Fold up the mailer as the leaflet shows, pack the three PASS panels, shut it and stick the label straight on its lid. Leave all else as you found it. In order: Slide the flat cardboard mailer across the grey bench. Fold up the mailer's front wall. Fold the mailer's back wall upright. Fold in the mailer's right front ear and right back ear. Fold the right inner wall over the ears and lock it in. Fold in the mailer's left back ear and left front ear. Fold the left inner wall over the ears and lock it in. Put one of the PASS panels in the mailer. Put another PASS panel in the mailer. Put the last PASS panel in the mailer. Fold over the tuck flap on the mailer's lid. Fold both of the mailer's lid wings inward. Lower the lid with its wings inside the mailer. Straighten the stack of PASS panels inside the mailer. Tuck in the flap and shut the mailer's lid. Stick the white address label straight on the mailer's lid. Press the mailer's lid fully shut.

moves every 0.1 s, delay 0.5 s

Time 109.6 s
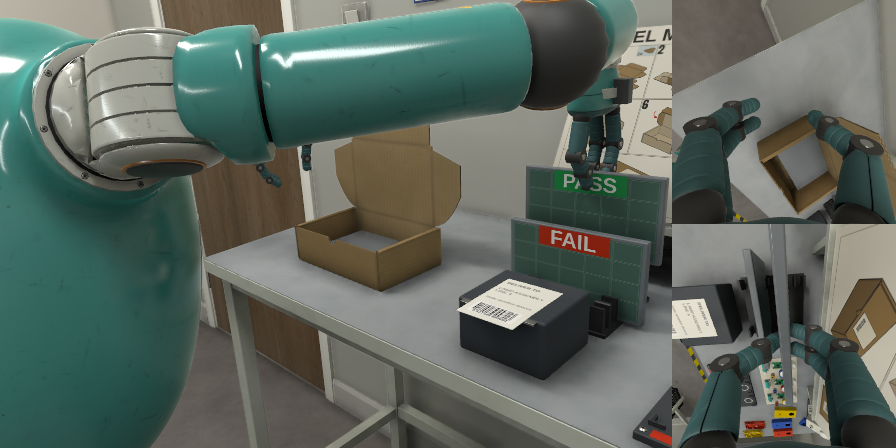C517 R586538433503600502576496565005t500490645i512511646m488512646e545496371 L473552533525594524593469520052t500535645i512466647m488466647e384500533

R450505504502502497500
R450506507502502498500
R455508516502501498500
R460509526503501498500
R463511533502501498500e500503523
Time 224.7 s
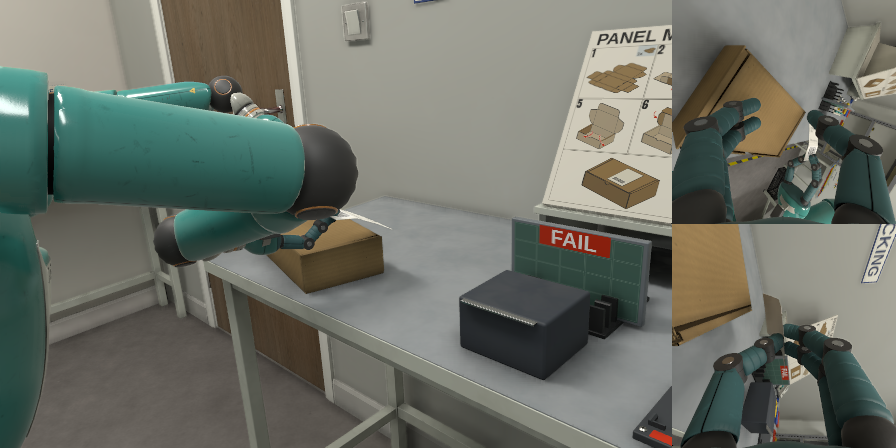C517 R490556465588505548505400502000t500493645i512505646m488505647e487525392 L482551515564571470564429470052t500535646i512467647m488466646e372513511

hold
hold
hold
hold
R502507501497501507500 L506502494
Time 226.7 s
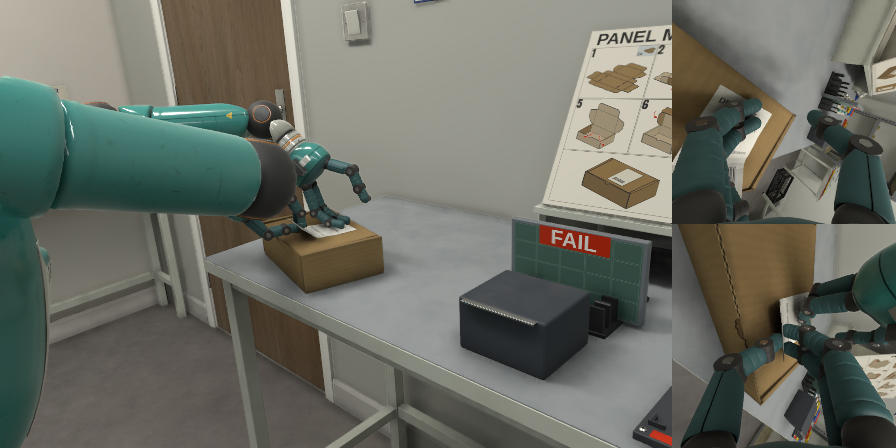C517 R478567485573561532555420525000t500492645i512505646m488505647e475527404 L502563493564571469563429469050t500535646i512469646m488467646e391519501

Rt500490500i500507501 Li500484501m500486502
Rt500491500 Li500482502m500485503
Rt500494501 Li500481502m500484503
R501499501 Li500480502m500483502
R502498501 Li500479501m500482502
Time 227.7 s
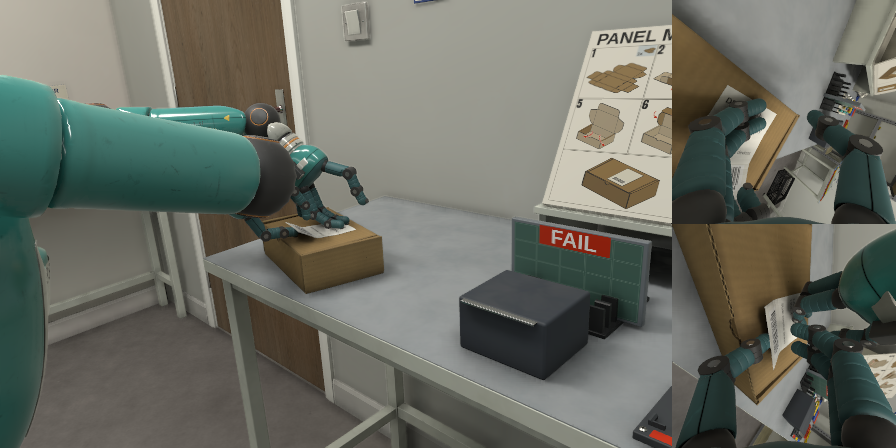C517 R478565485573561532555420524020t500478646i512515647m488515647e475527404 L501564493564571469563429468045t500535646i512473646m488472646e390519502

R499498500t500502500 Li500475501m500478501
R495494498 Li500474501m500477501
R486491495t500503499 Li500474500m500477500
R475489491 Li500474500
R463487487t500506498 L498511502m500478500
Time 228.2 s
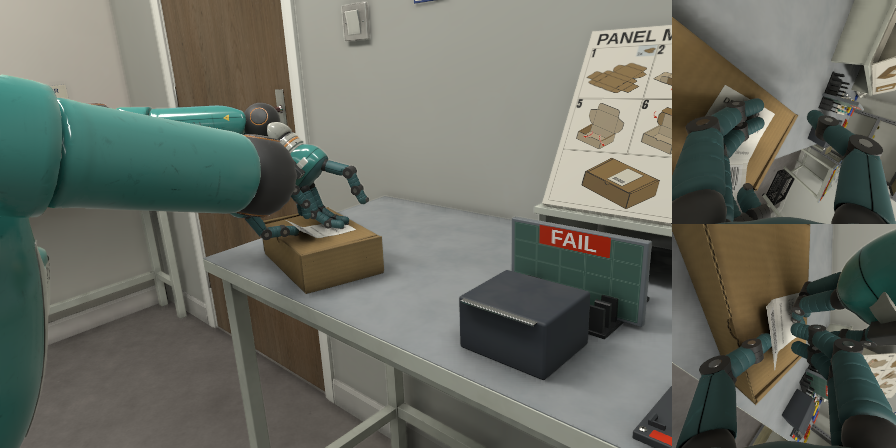C517 R479565486573561532555420524019t500480646i512515647m488516647e475526404 L501563493564570469563429469048t500535646i512470646m488470646e390519502

R454486484t500507497e490500509 L500502499
R462486478t500497497i500509500m500509500e496497505 L493498494i500481501
R485487470499499502500t500489498i500513500m500512500e514483495 L479498489i500499501m500485501
R503488464499500503500t500486499i500511500e527469487 L475502490i500516501m500499501
R509490461498500503500t500489499e529466483 L483510494i500520500m500514500e483502508
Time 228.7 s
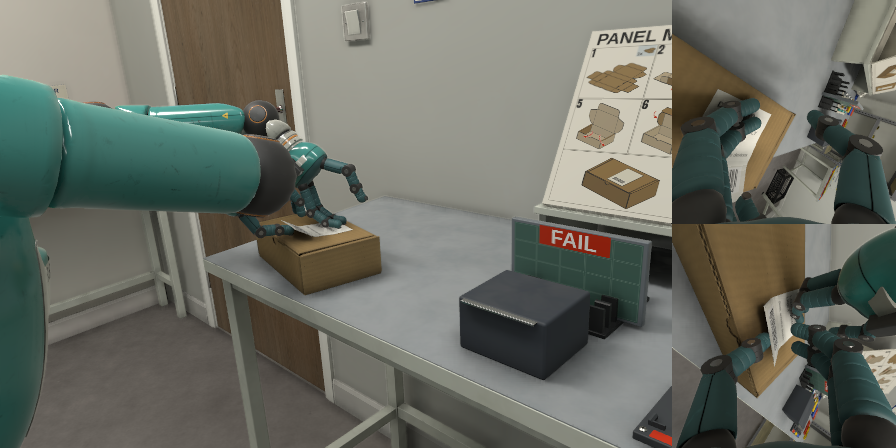C517 R475563483574560532555420524021t500477647i512515647m488516647e475527404 L501562492564571469564429469053t500535646i512465646m488466646e389519502

R511492461498500503500t500493500e526471480 L492513498m500518499e492503503
R511493462498500504500t500496500e523475478 L495512501i500508499m500515499
R507494471e516482483 L496503501
R503498486t500500501 L498487498
Rt500501501 L492484493
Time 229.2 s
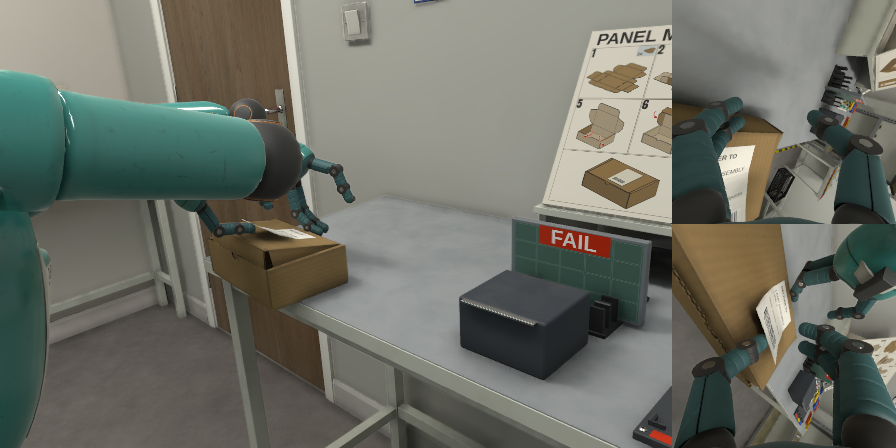C517 R463556467571562533557422525039t500470644i512527647m488526647e482517401 L493562489563571470564430469067t500535646i512454648m488448648e381518507

R500501501t500503501 L480493488
L476505490
Rt500503500 L484511495
L492513499
Rt500502500 L494514500
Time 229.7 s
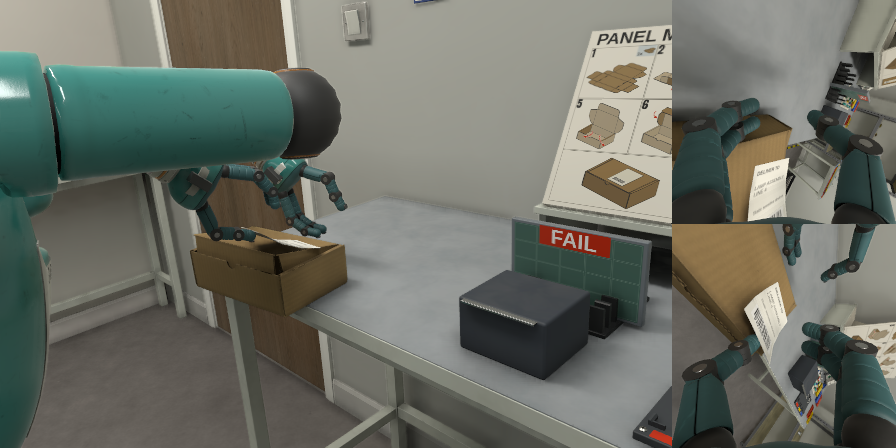C517 R467552453569565532560424527045t500465644i512528647m488527647e490509394 L491563488564571469563429469053t500535646i512465647m488465647e379517508

L497507499m500494501
L502492497m500490501
L500482504m500487502
L491478519m500493501
L482481531m500499500
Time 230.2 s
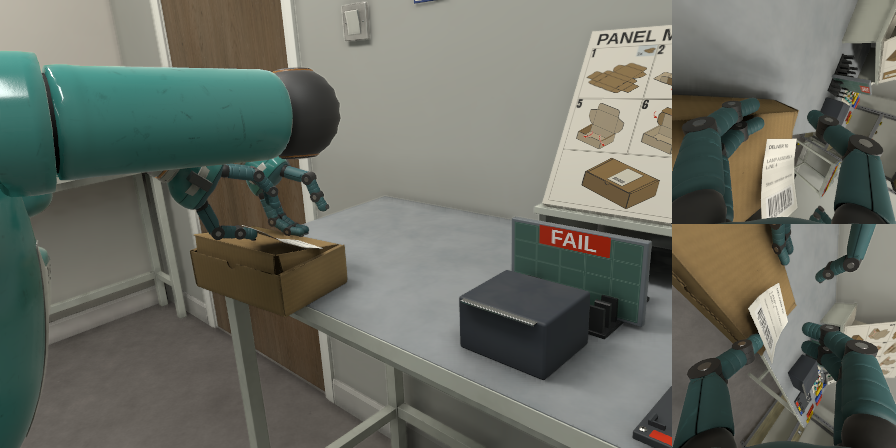C517 R467552453569565531560424527042t500469645i512528647m488528647e489509394 L483563485564571470563429469050t500535646i512465647m488471646e372516511

L479483533m500502499
L479483533
L480483533m500502500
Rt500500501 L484487526
L492495512
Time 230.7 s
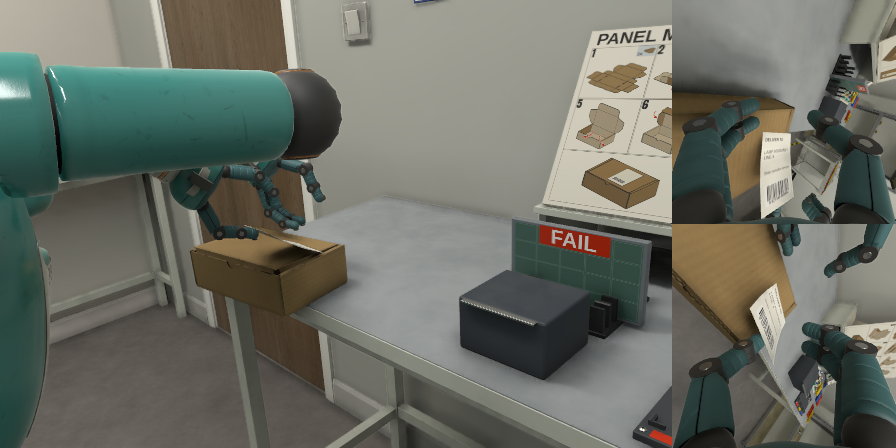C517 R467552453569566531560424527041t500470645i512528647m488528647e489509394 L481558488563571469564430469054t500535646i512466647m488463647e369513512

hold
hold
hold
L500500500
Rt500500499
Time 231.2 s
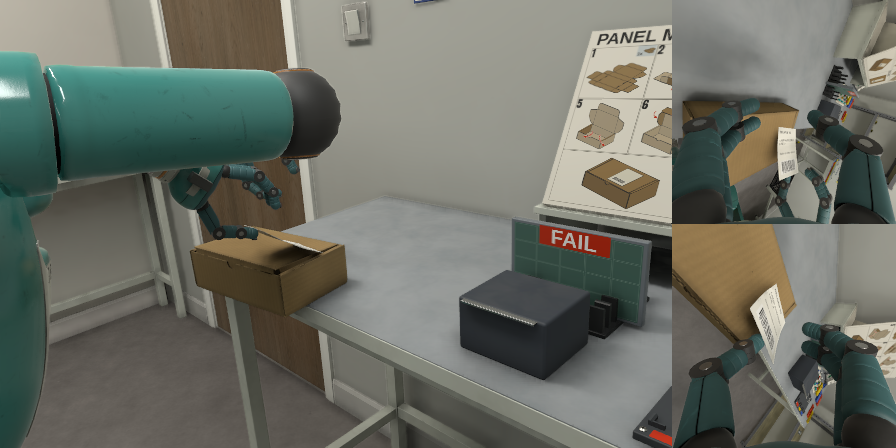C517 R467552453569565531560424527041t500470645i512528647m488528647e489509394 L470549504564571469563429469053t500535646i512466647m488466647e358509515

R499501499
R499502499
hold
hold
Rt500499500
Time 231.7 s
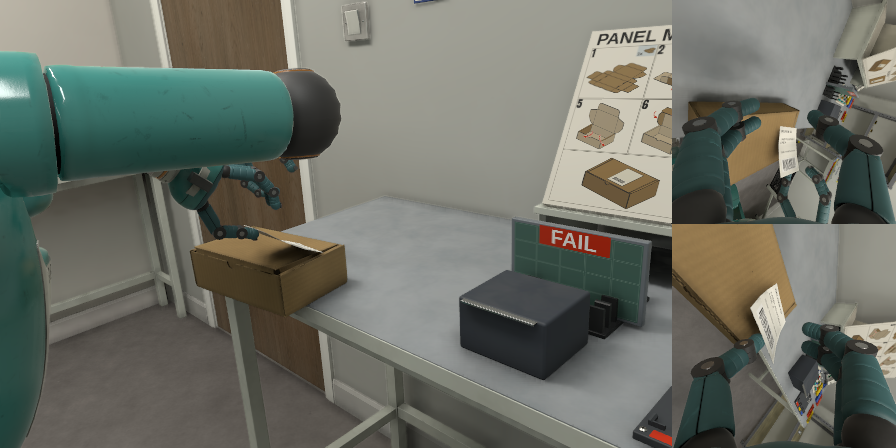C517 R467553453569566531560424527041t500470646i512528647m488528647e489509394 L469549505563571469564429469052t500535646i512466647m488466647e358509515

L499501499498499501500t500504500i500496500m500496500
L491501496492490504500t500512500i500488500m500487500
L483502492485481508500t500520500i500480500m500480500
L479502491481478510500t500523500i500477500m500477500
L479502490480477511500
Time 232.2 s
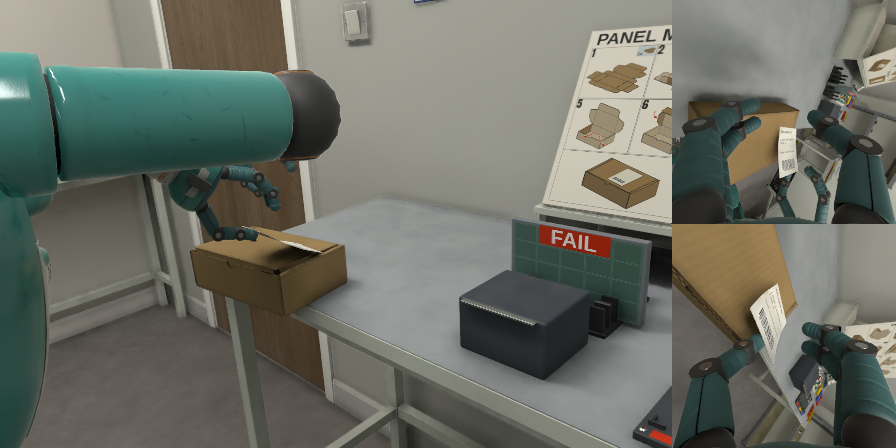C517 R467553453569566531560424527041t500470645i512528647m488528647e489510395 L470549505563571469564429469052t500535646i512466647m488466647e358509515

L478502490480477511500
R500500500 L478502490480477510500e479487501
L479502490480477510500
L479502490480477511500
L480504487480478510500
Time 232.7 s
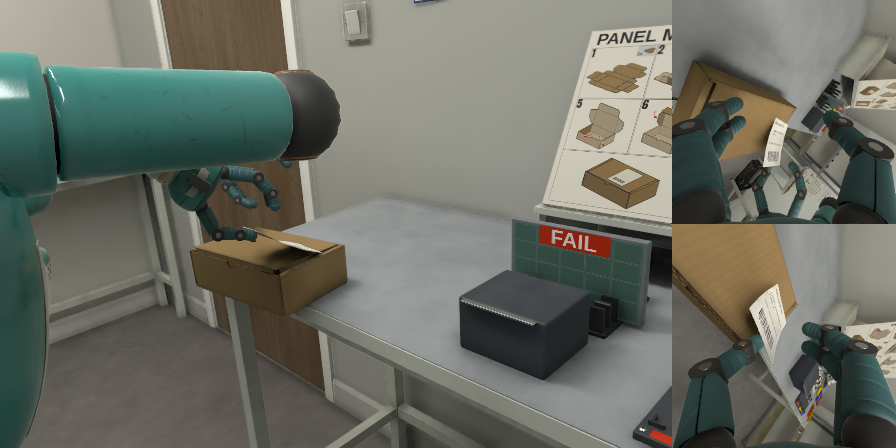C517 R467553453569566531560424527041t500469645i512528647m488528647e489510394 L461549501563571470576436509100t500559646i512442647m488442647e349506516

Rt500501501 L482508482482480509500
L485515473489488506500
L488519467
L492523468
L496524472
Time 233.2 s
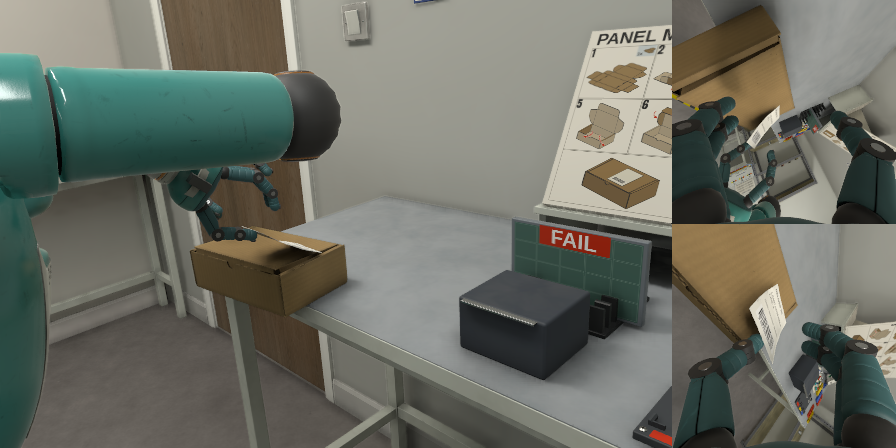C517 R467553453569566531560424527041t500469645i512528647m488528647e489510395 L451550496563572471572460557106t500562646i512439647m488440647e341501516

Rt500500499 L502524482
L506522491
L508522496
Rt500499500 L508520497
Rt500499500 L504513497
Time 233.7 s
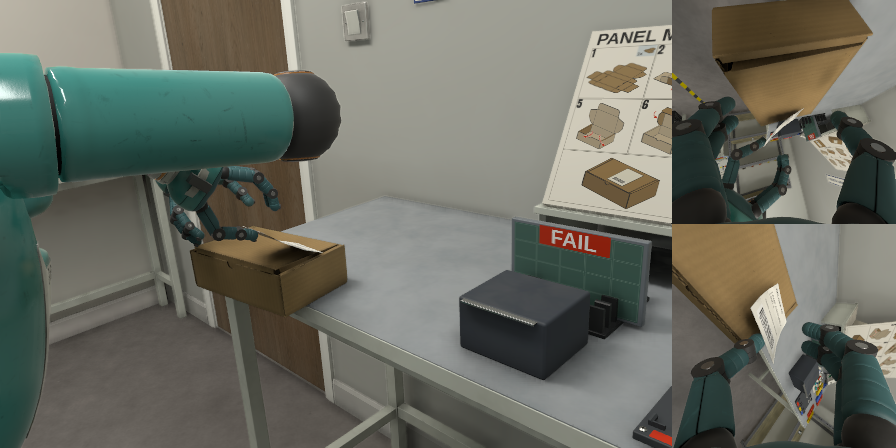C517 R467553453569566531560424527041t500470646i512528647m488528647e489510395 L445562480563572471564473572106t500562646i512439647m488439647e338502515

L501504499e503499500
hold
hold
hold
hold
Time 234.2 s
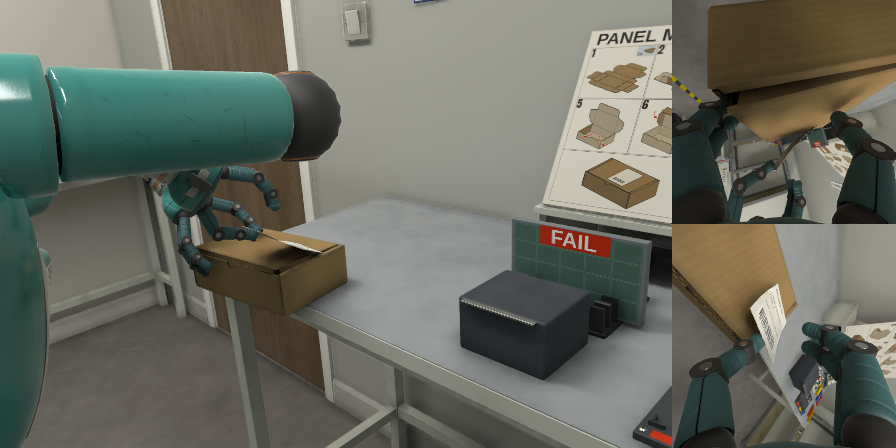C517 R467553453569566531560425527041t500470645i512528647m488528647e489510395 L448572477563572471564473572106t500562646i512439647m488439647e343510516

hold
R498501499502498496500e499490503
R497503499504496492500e497483506
R497503499505495491500e496483507
R497504498506495491500e495484508
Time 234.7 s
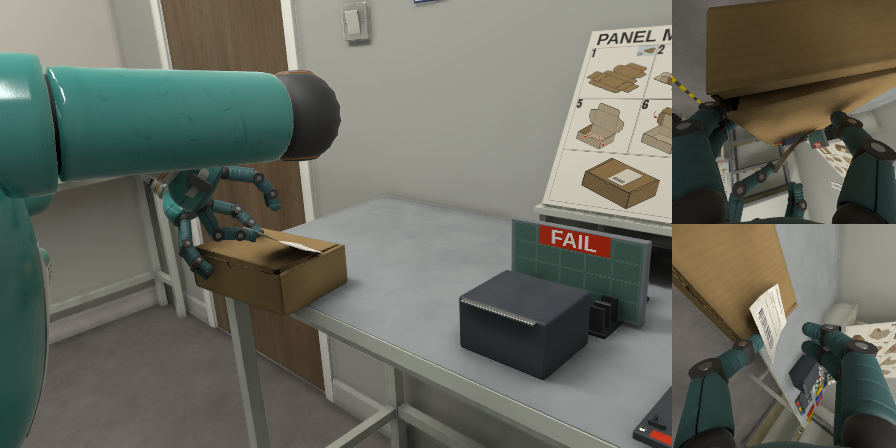C517 R467553453569566531560425527041t500469645i512528647m488528647e489510395 L448572477563572471564473572106t500562646i512439647m488439647e343509516

R497504498506494491500e493485510
R498503498505494490500e491485512
R497503498505495490500e488487513
R498503499506495491500t500501500e487489513
R497503499505495491500e487493513
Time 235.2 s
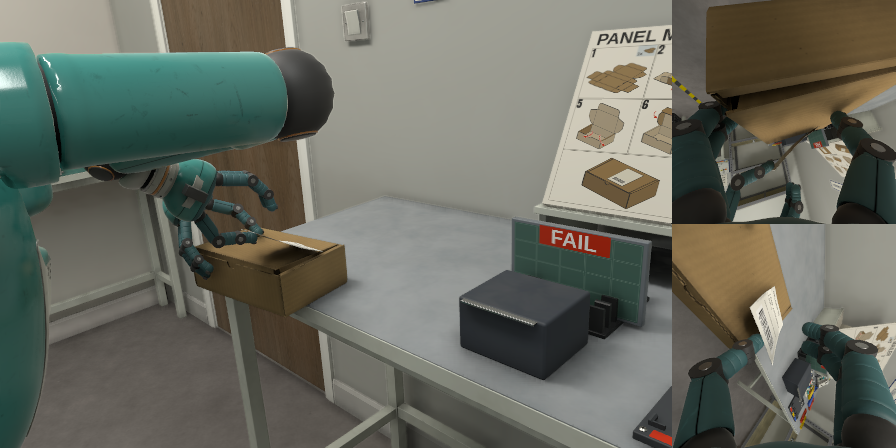C517 R466554453573556539550417525041t500469645i512528647m488528647e488504397 L448572477563572471564473572106t500562646i512439647m488439647e343508515

R498505498504495491500e486494514
R499501499503497494500e489493510
hold
hold
hold
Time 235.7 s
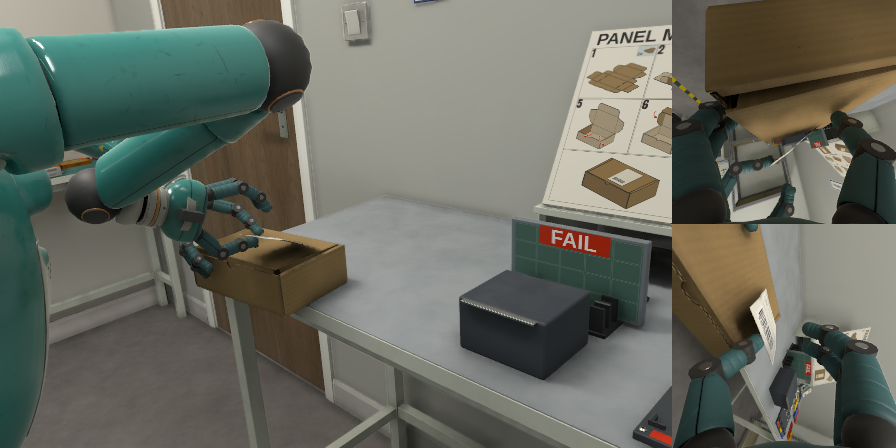C517 R465555452577535554529406519041t500470645i512528647m488528647e481497404 L448572477563572471564473572106t500562646i512439647m488439647e343509516

hold
Rt500499501
R500501500t500501500i500498500m500498500
R500502500t500505499i500496499m500496499
R499503500t500508498i500494499m500494499
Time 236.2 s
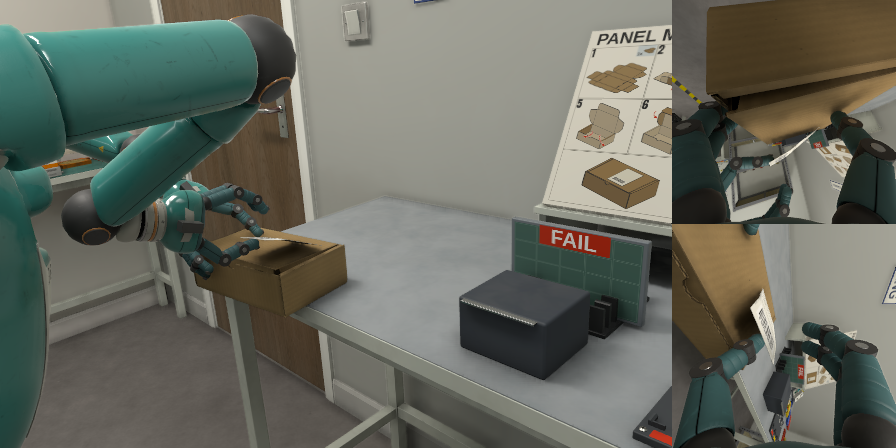C517 R464555452577529557524404517041t500470645i512528647m488528647e478495407 L448572477563572471564473572106t500562646i512439647m488439647e343509516

R499503500t500508498i500494498m500494498
R499503500t500504499i500497499m500497499
R500502499t500502499i500498499m500498499
R500502499t500499500i500500501e498499502
R499502499t500501500i500499500m500499500e497498502
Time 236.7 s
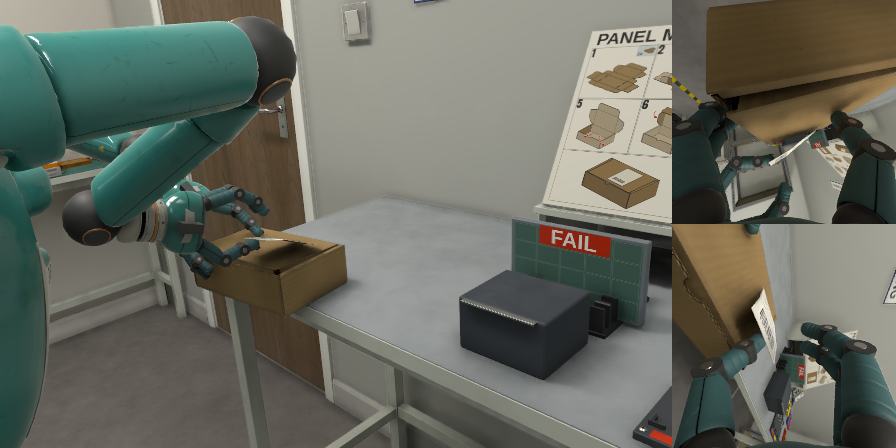C517 R464556452577530556524404517034t500474645i512525646m488524646e478496407 L448572477563572471564473572106t500562646i512439647m488439647e343509516

R499503500t500499500i500500501m500500501e497500502
R499504500t500501500i500499500m500499500e498502502
R499504499e499503502
Rt500505499i500495499m500495499
hold
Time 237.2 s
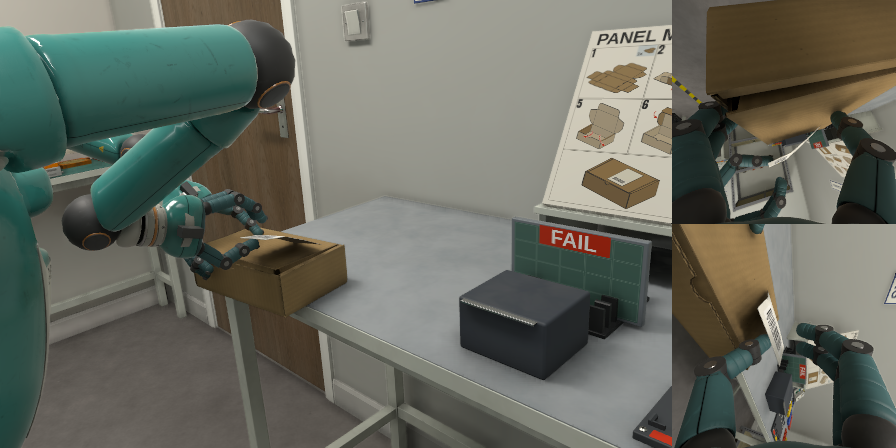C517 R464557452577530557524404517026t500478644i512522645m488521645e478496407 L448572477563572471564473572106t500562646i512439647m488439647e343509516

R500500500t500505499
Rt500504500i500496500m500497500
Ri500497500m500497500
Rt500503500i500497500m500497500
Rt500503500i500497500m500496500
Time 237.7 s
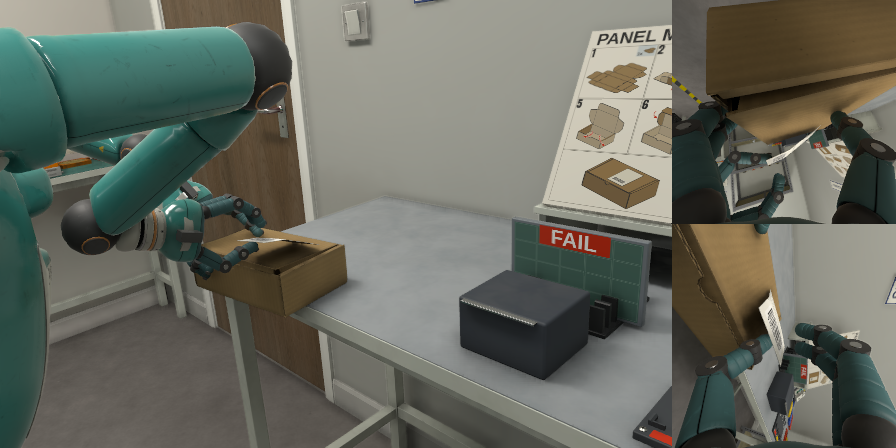C517 R464559452577529557524404517020t500481643i512518645m488517645e477496408 L448572477563572471564473572106t500562646i512439647m488439647e343509516

Rt500503500i500497500
Rt500503500i500497500m500497500
Rt500503499i500497499m500497499
Rt500503499i500497499m500497499
Ri500497500m500497500
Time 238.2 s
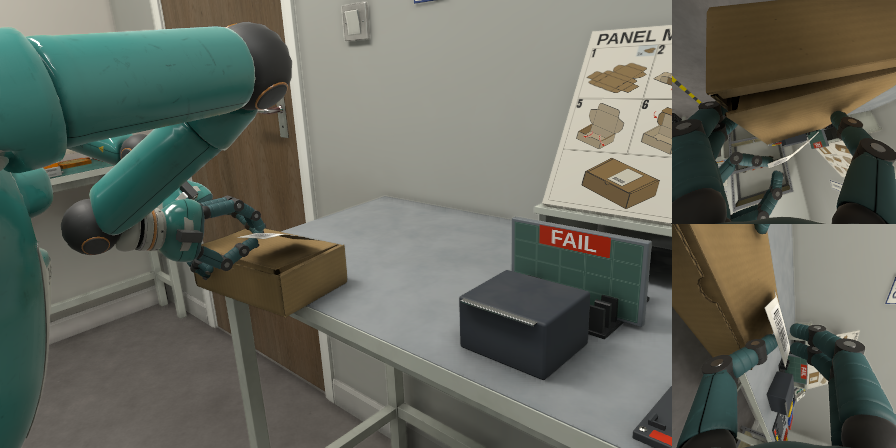C517 R464559452577530557524404517010t500486643i512514645m488513645e477497408 L448572477563572471564473572106t500562646i512439647m488439647e343509516

Ri500498500m500498500
R501497500501500499500t500501500i500498500m500498500e496494502
R503490501503500497500t500502501m500498500e490484506
R505485501504500495500t500502500i500498500e486477509 L502500498
R505485500504500494500t500502500m500498500e485477509 L506502494499500501500
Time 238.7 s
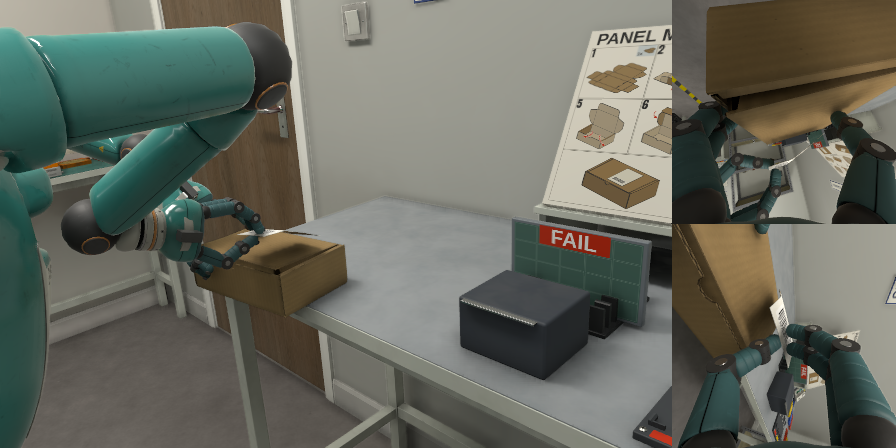C517 R464559452577530556524404517002t500490642i512510644m488509644e477497408 L448572477563572471564473572106t500562646i512439647m488439647e343509516

R504488500503500495500t500502500i500497500m500497500e487483507 L509501492
Rm500497499 L510501491
R501499500t500503499i500497499m500497499 L508502493499500501500
Rt500504499i500497499m500496499 L506501497498500502500
L504503500498500502500t500499500
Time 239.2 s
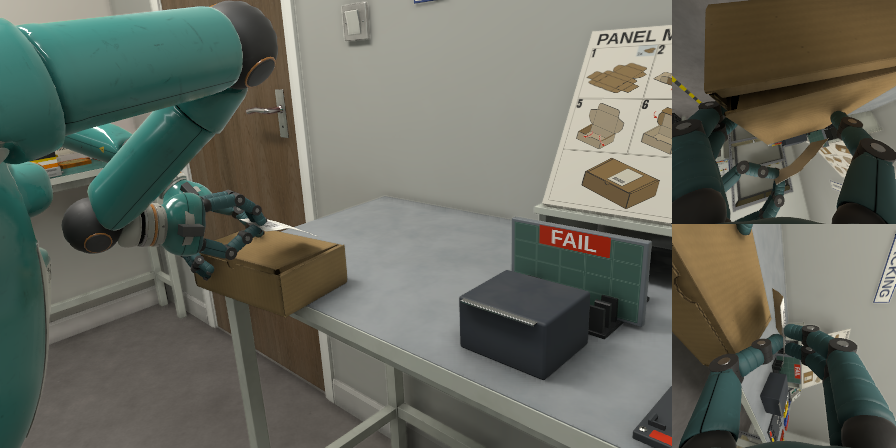C517 R465554452578523558519403513000t500492643i512508645m488507645e473491410 L449572476563572471564473572106t500562646i512439647m488439647e344509516

L502504500498500502500
R502501503i500496499 L503504502498500502500t500499500
R506501508t500504498 L506504505498501502500
R508501512500501500500m500496498 L508505507499502502500
R509500514 L508505507
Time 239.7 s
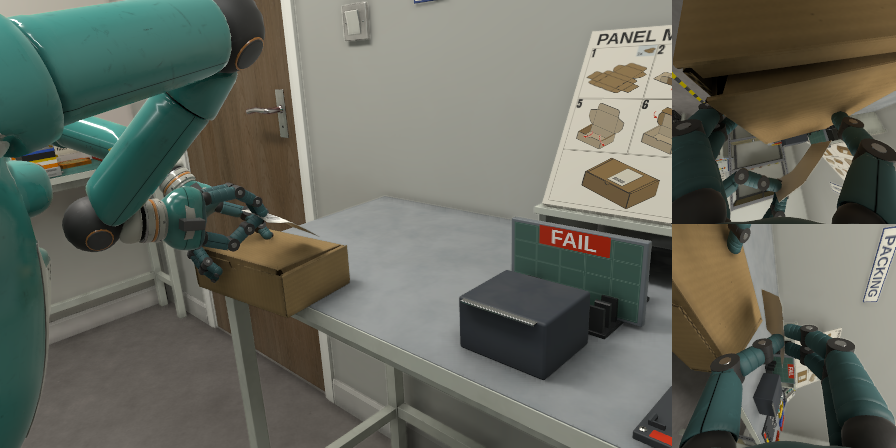C517 R466551452579519558516402511000t500492643i512507645m488506645e470486412 L453572473562572469564475572107t500563646i512439647m488439647e349511515

R508501513500500499500e499497500 L510505510499502502500
R508500513e497497501 L513504513499503502500
R507500513501500500500e499498500 L516504516499503502500t500498501
R508501513501500500500e500499500 L516504517499503502500t500497501
R508500513 L516505517499503502500
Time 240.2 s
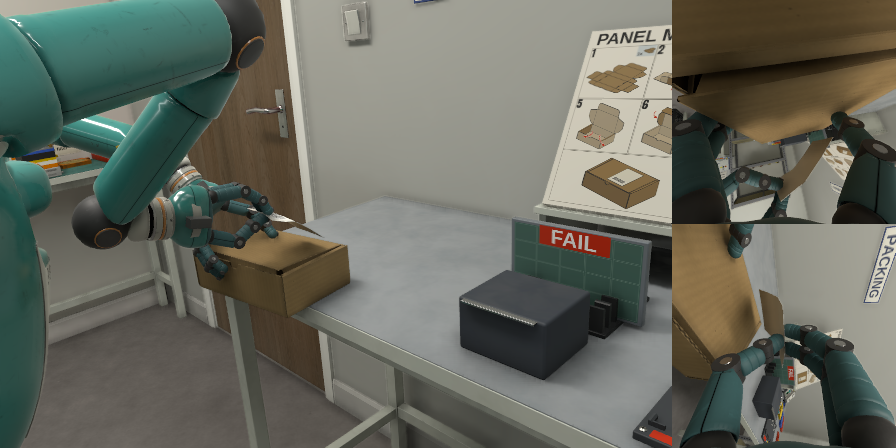C517 R468552456579519558516402511000t500492643i512507646m488506645e471486412 L455572475561572468566476572107t500563645i512438647m488439647e350511515

R508501513i500496498 L517505517499503502500t500497501
R508500513500501500500 L517505518499503502500t500497501
R509501513 L517505519499502502500
R508501514500500499500 L515506516499502502500
R508501513 L511506512
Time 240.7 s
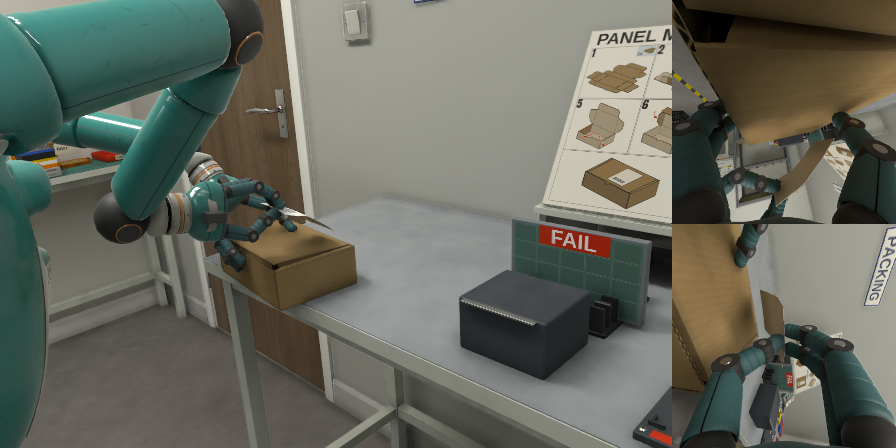C517 R472552463580518558515402510000t500492643i512507646m488506645e470485412 L463572482559572465570476568107t500563645i512438647m488439647e356513515

R508501513e498500501 L508506509499501503500m500501500
R509500513501500500500e498499501 L507506509499501503500
R506500511 L505506507
R503501505500500500500 L502506504i500502501
hold
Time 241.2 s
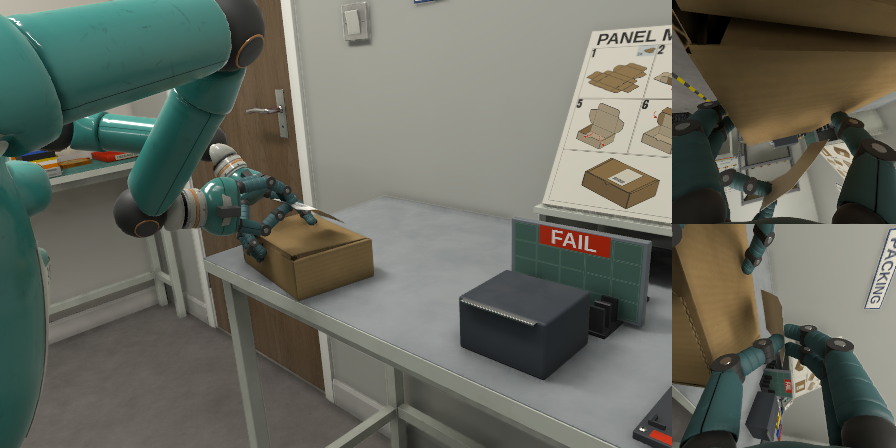C517 R476552470580516557514401509000t500492643i512506645m488506645e470486412 L472572491558572461573476564107t500563645i512438646m488438647e365518513

Li500501500
R500500501
Lt500497501
Li500501500
hold
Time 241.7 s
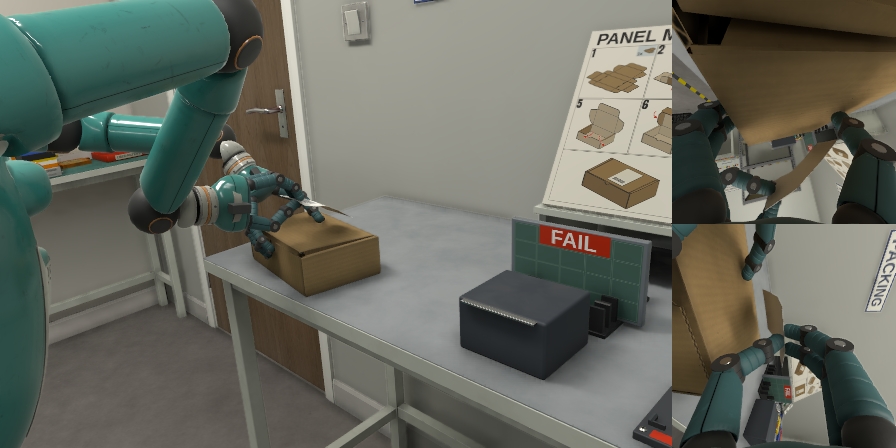C517 R479552474581516557513401509000t500492643i512506645m488506645e470486412 L474572493557572461574476563107t500563646i512438647m488438647e367518512

hold
L495497502
R501501501 L492490504499501503500t500499501i500499500m500498500
R499502506500503500500 L491489509501507503500t500500501i500498500
R498505511499506500500 L492494513504513503500t500503499
R497507513499507501500 L492499516505515503500t500503499i500498500
